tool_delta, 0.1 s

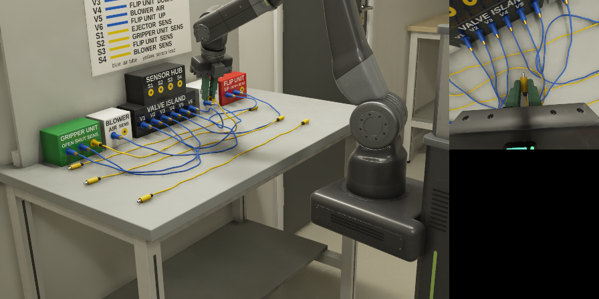R -63 462 1714, -14 97 21, 85 1 52, 12. Base. Camera 589, -1 35 94, 100 4 0

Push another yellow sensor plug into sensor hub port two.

R533476505505500482488 B500500500
